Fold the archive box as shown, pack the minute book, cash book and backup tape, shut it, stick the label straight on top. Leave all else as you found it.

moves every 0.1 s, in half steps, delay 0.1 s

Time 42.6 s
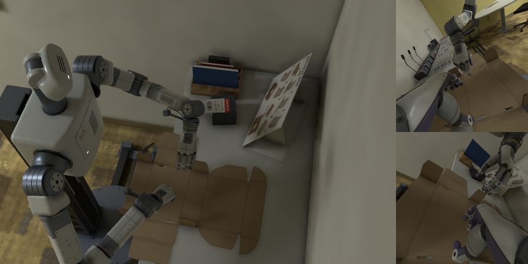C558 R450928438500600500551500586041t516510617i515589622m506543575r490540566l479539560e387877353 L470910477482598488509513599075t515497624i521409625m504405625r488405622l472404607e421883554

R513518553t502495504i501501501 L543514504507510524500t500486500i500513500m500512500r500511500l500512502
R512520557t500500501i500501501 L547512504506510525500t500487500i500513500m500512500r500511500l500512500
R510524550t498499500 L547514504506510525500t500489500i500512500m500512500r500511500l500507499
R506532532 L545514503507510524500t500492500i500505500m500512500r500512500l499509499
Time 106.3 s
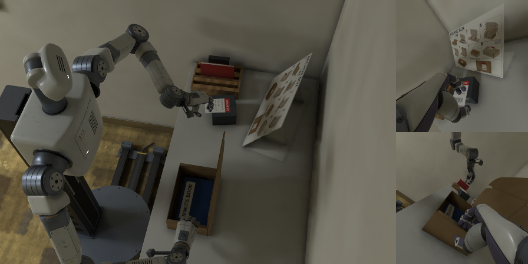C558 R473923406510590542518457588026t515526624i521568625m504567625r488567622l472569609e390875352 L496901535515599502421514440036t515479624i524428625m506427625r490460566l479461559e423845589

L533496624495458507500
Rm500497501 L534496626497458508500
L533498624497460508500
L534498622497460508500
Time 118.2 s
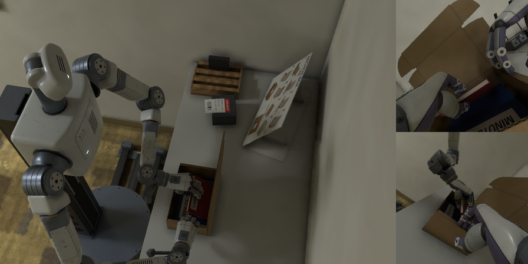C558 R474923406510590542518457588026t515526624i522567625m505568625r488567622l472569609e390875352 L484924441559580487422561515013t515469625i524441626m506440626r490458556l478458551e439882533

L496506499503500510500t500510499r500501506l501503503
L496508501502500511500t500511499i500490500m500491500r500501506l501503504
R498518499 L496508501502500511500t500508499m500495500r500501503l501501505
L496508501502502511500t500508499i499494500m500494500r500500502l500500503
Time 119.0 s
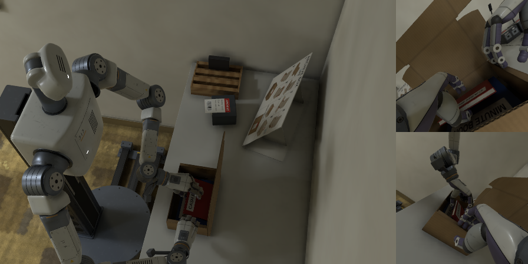C558 R473923406510590542518457588026t515526624i522567625m504567625r488567622l472569609e390875352 L481927442548587490415549517047t515487623i524425626m506425625r490460564l479461557e439882533

L494514500502500511500t500503500i500496500r500500502
L494516500502500511500t500504500i500495500m500495500
L494516500503500510500m500496500
L498498499502500507500t500499501
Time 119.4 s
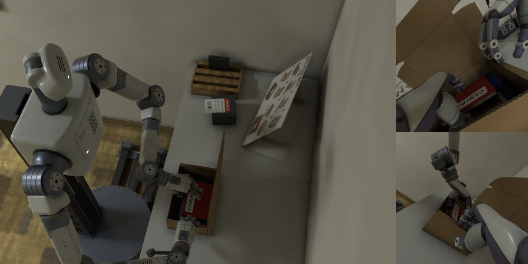C558 R473923406510590542518457588026t515526624i522567625m504567625r488567622l472569609e390875352 L479930442541591492411542518058t515493623i524420626m506420625r490460566l478461559e439882533

L500466500t500496501i500499500e514490507
Rm501496500 L506438502501504503500e524480515
L510428508501506504500t500497500e528474523
L514430515502510507500
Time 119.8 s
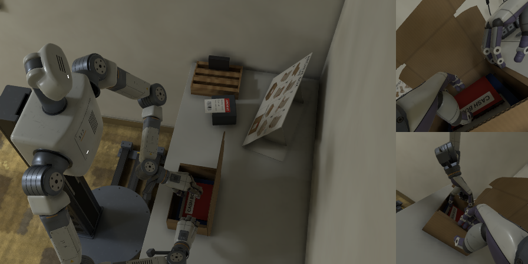C558 R473923406510590542518457588026t515526624i522567625m504567625r488567622l472569609e390875352 L479924443538592492410539519059t515491624i524417626m506417625r490460566l478461559e441880535

L515434522503516510500
L517440523503516510500
L512454519503512510500
L507472511502508507500
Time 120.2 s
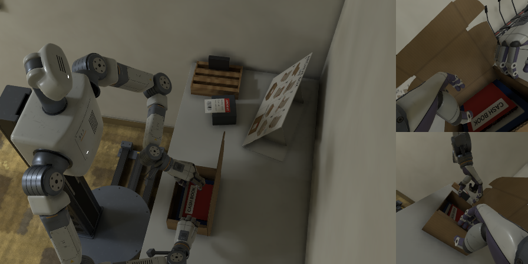C558 R474923406510590542519457588026t515526624i522567625m504567625r488567622l472569609e390875352 L481909447531594490410533529057t515489624i524417626m506417625r490460566l478461559e448872544

L505488504
L503500499500502500500
Rm499495500 L503502499
hold
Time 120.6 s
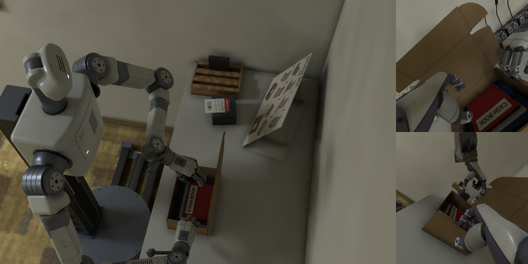C558 R474923406510590542519457588026t515526624i522567625m504568625r488567622l472569609e390875352 L482906448529595489410531532057t515489624i524417626m506417625r490460566l478461559e448870545

hold
hold
L504504499
hold
hold
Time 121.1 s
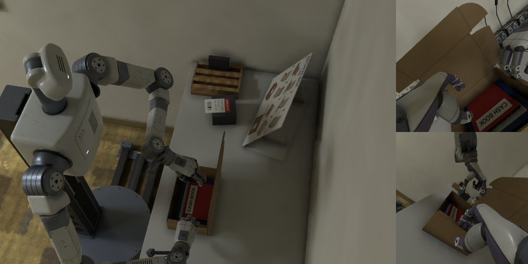C558 R473923406510590542518457588026t515526624i522567625m503567625r488567622l472569609e390875352 L482906448529595490411531532057t515489624i524417626m506417625r490460566l478461559e448870545

Rm501496501
hold
L504502508499498502500t500495500i500505500m500505500e504494506
Rm500495500 L511498546499486504500i500502500m500503500e495488532
L520494589498472506500i500504500m500504500e481482559
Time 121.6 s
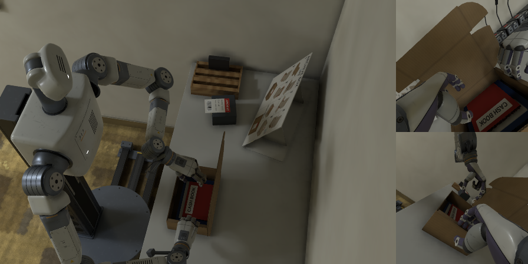C558 R473923406510590542518457588027t515526624i522567625m504569626r488567622l472569609e390875352 L482906450529595490410531531052t515487624i524420626m506419625r490460566l478461559e448869548

Rm500494499 L524492614496466505500t500493499i500504499m500504499r500500499e472476575
L524494619496464505500t500501500i500501500m500501500r499500500e472470575
Rm500494499 L527494617497464508500t500501500i500501500m500501500e472464573
L527494616497464508500i500499500m500499500r500500501e472460569
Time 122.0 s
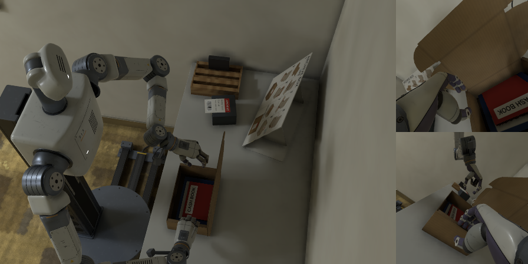C558 R473923406510590542518457588026t515526624i522567625m504568625r488567622l472569609e390875352 L486905470528596493405528510044t515482624i524423625m506423625r490460566l478461559e444865560

L526494613497466508500e471458566
L525496615498466506500e469454563
L525496617498464506500e471450560
L525498617497464508500
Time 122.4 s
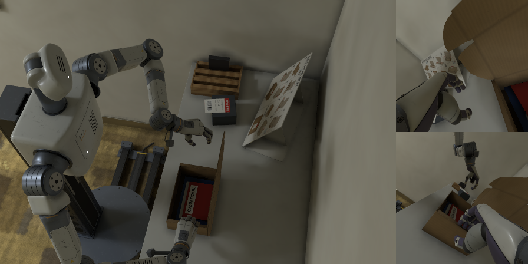C558 R473923406510590542519457588026t515526624i522567625m504568625r488567622l472569609e390875352 L491903495524597497404523486047t515484624i524422625m506422625r490460566l478461559e437856574

Ri499500500 L525498615497464508500
L527500617498464506500
L525502615498466506500
L527504617497466508500
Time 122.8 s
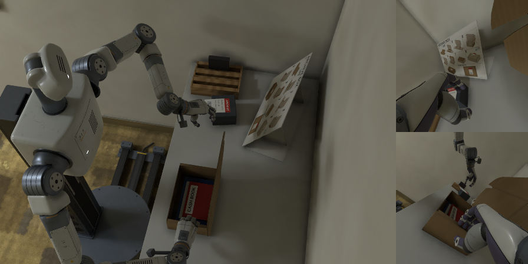C558 R473923406510590542518457588026t515526624i521567625m504567625r488567622l472569609e390875352 L496903522519598501411518458047t515484624i524422625m506422625r490460566l478461559e429843587

L527504617495464507500
L525502615496464505500e483448524
L527502617498464506500
L527502617497466508500
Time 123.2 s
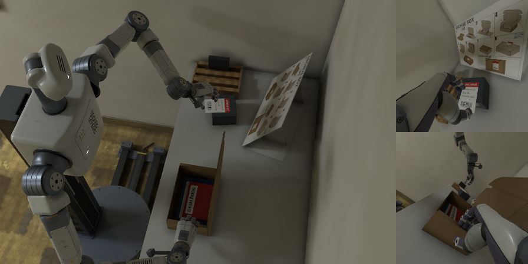C558 R473923406510590542519457588026t515526624i521567625m504567625r488567622l472569609e390875352 L501903547515599502424513436047t515484624i524422625m506422625r490460566l478461559e425832593

L527504617497464508500
L524502619497464508500
L527502617498464506500
Rm500495501 L525502617498466506500
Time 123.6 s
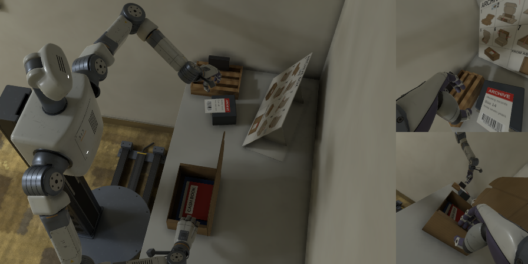C558 R473923406510590542519457588026t515526624i521567625m504567625r488567622l472569609e390875352 L505904569509600502440508421047t515484624i524422625m506422625r490460566l478461559e423828594

L527504617498466506500
L525504617497466508500
L527502617497464508500
L527502611498466506500
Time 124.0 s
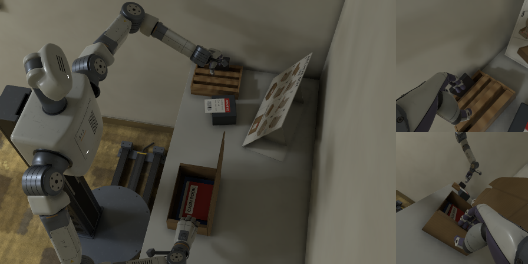C558 R473923406510590542518457588026t515526624i521567625m504568626r488567622l472569609e390875352 L509904594504600502461503408047t515484624i524422625m506422625r490460566l478461559e424828594

Rm500494499 L523502593499472504500
L515504565499480504500
L509502535
L502500518502496501500
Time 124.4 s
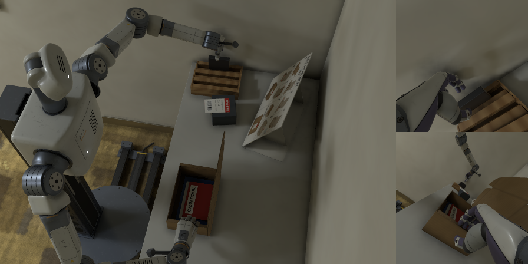C558 R473923406510590542518457588026t515526624i521567625m504567625r488567622l472569609e390875352 L514905612500600499480499402046t515484624i524422625m506425625r490460566l478461559e428833591

Lm500493500
Lm500491501
L502504513m500489501
L502516513m500488501
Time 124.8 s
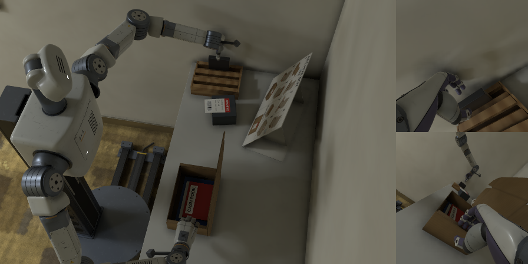C558 R473923406510590542518457588026t515526624i521567625m504567625r488567622l472569609e390875352 L514905613501600500482500402044t515484624i524422625m506429625r490460566l478461559e429833590

L502532513m500487500
Rm500495500 L501556515m500487500e510516491
L501572515m500487500e513520488
L500572517e513528486
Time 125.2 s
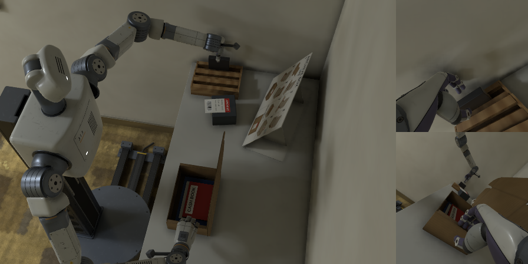C558 R473923406510590542518457588026t515526624i521567625m504568625r488567622l472569609e390875352 L514911613501600502482502402046t515484624i524422625m506425625r490460566l478461559e431837588

L500564517m500487499e509526486
L500548517m500488499
L502534520t500495500i500505500m500499500
Lm500503500
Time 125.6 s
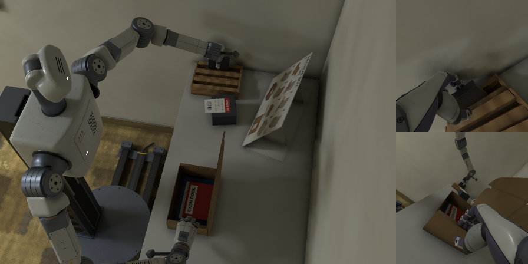C558 R473923406510590542518457588026t515526624i521567625m504568625r488567622l472569609e390875352 L514920612501600502482502402047t515484624i524422625m506423625r490460566l478461559e432840586

L500516519t500495500m501504500
Lt500496500i500504500m500504500
Lt500496500i500504500m500500501
Li500504500m500497501
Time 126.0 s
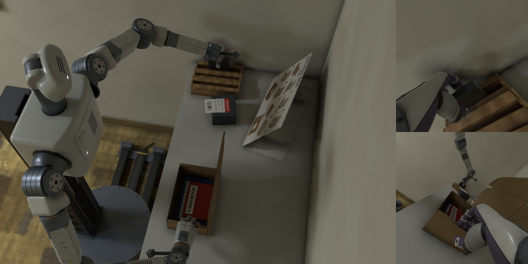C558 R473923406510590542518457588026t515526624i521567625m504567625r488567622l472569609e390875352 L514922614501600502483502402033t515479624i524427625m506434624r490460566l478461559e433841586

Lt500496500i500504500
Lt500496500i500504500
Lt500496500i500504500
Lt500496500i500504500
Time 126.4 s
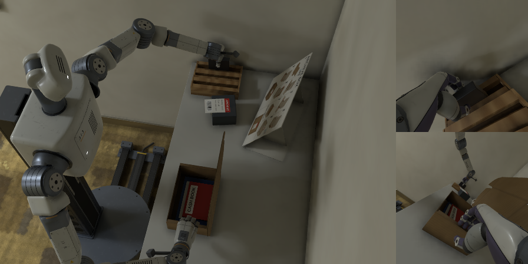C558 R473923406510590542518457588026t515526624i521567625m504567625r488567622l472569609e390875352 L514922614501600501482501402025t515474624i524433625m506435625r490460566l478461559e433841586

Rm501496501 Lt500496500i500504500
Lt500496500i500504500
Lt500496500i500499500
Lt500498499i500502499m500501500
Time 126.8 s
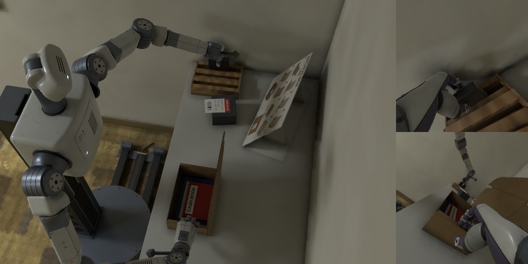C558 R473923406510590542518457588026t515526624i521567625m504567625r488567622l472569609e390875352 L514922614501600501482501402019t515470624i524436625m506435625r490460566l478461559e433841586

Lt500490497i499506498m500505499r500500498l501500499
Lt501483494i498511497m500508497r500500497l501500497
Rm500495500 Lt502480493i498511497m500507497r500500497
Lt502479493m500507497r500500497l501500497
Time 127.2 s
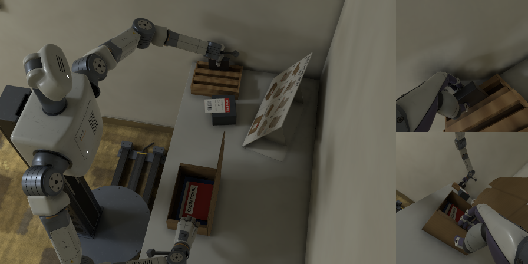C558 R474923406510590542519457588026t515526624i521567625m505568626r488567622l472569609e390875352 L514922615501600501482501402016t515469624i524438625m506438625r490460565l479461558e433841586

Rm499495499 Lt502480493r500500497
Lr500500497l500500498
Lr500500497l500500498
hold
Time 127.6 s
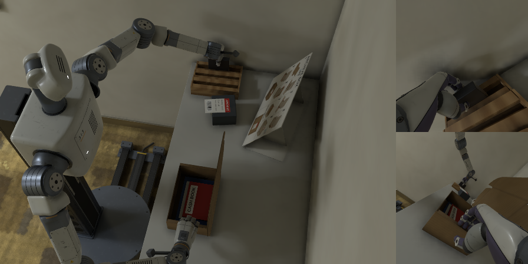C558 R473923406510590542518457588026t515526624i521567625m504567625r488567622l472569609e390875352 L514922615501600501483501402016t515468624i523438625m506438625r490460560l479461554e433841586

Lm499508496r500499497l500499498
Ri501500500
hold
Lr499499499l500499499
hold
L501500503
Rm501496501 L501486503r500499499l500499499
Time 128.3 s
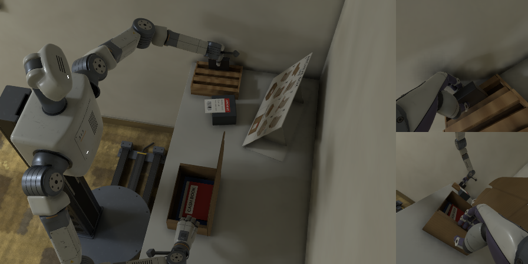C558 R473923406510590542518457588026t515526624i521567625m504567625r488567622l472569609e390875352 L514922614501600501482501402016t515468624i523438625m506438625r490458557l478459552e433841586

L501464503
L501432503
L501410498
L497408484500504500500
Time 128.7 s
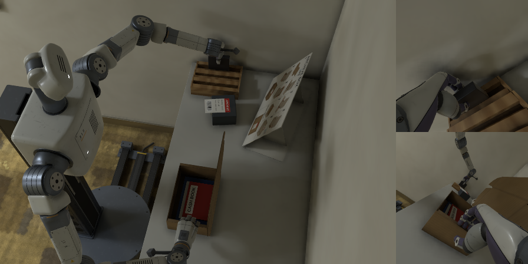C558 R474923406510590542518457588027t515526624i521567625m505568626r488567622l472569609e390875352 L514914615500600500482500402016t515469624i523438625m506438625r490458556l478458551e430835589

L494420464500510500500
Rm499494499 L489448428500520500500
L484476401503526499500
L480492387503530499500
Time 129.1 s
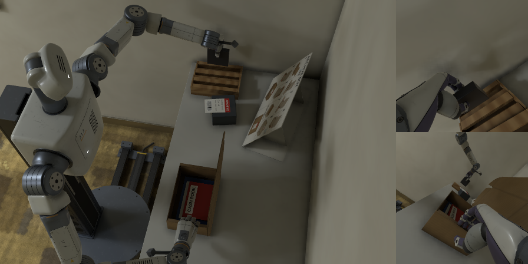C558 R474923406510590542519457588027t515526624i521567625m504568626r488567622l472569609e390875352 L512900608501600500476501403016t515468624i523438625m506437625r490458556l478458551e426829593

Rm500494500 L481496385500530500500
Rm500494500 L481496385500530500500
L480496387501530498500
L480496387501530498500
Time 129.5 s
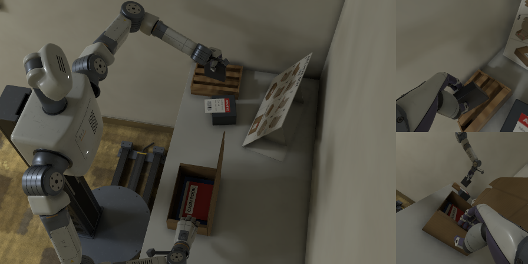C558 R473923406510590542518457588026t515526624i521567625m504568625r488567622l472569609e390875352 L508899584502600502456502410016t515468624i523438625m506437625r490458556l478458551e423826594

L480498387500530500500
L482498388500530500500e516516491
L481498385500530500500
Rm501494500 L481494390501528498500
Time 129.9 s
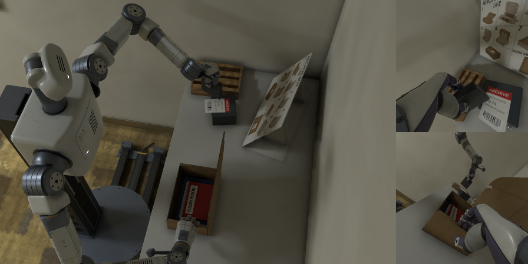C558 R473923406510590542518457588026t515526624i521567625m504567625r488567622l472569609e390875352 L503898558504600502435504424016t515468624i523438625m506438624r490458556l478458551e426830593

L480496387501530498500
L481496385501530498500
Rm500494499 L480498387500530500500
L482496388500530500500
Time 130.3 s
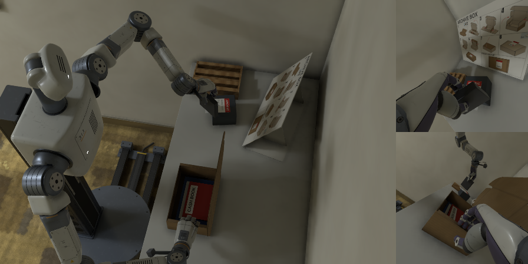C558 R474923406510590542518457588026t515526624i521567625m504568626r488567622l472569609e390875352 L499897538506600502422505437016t515468624i523438625m506438624r490458556l478458551e430837589

L482496388501530498500
Rm500495500 L480496387501528498500e541546451
L480498389501528496500e542542447
Rm500496500 L482500388502530494500
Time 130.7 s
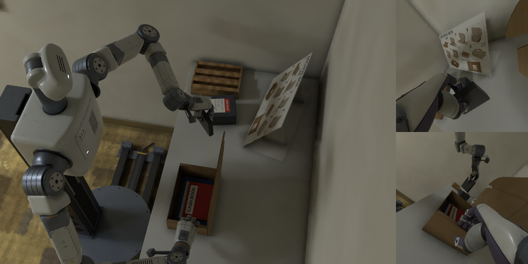C558 R474923406510590542519457589026t515526624i521567625m504566625r488567622l472569609e390875352 L494896515507600501411507455016t515468624i523438625m506438624r490458556l478458551e437847580

L483502386501530492500
Rm500496501 L483500386501528492500
Ri499500500 L483500386501528490500e537540426
Rm500497501 L485502387502528488500e535534425
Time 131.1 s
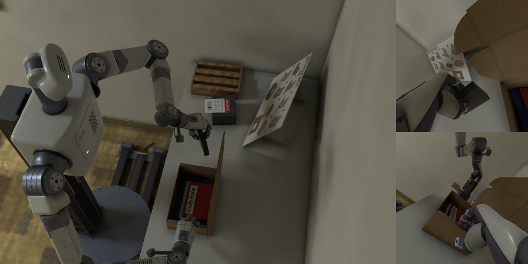C558 R473923406510590542519457589026t515526624i521567625m504567625r488567622l472569609e390875352 L490896488513599500404513477016t515468624i523438625m506438624r490458556l478458551e447859563

L485504387502530488500e531532424
L483504386502530488500t501481494r500499499e528530421
L482504388500528487500e526524420
L484502388500528487500e523518421
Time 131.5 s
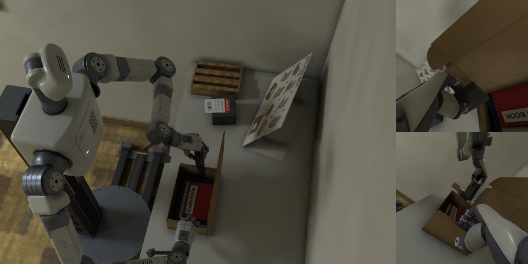C558 R473923406510590542518457589026t515526624i521567625m504567625r488567622l472569609e390875352 L487897468521598499402521495016t515468624i523438625m506438624r490457556l478458551e452864550

L483502390500528487500e519516422
L489500411501522490500e514510437
L491502435501518492500e508506454
L497502467e504502476
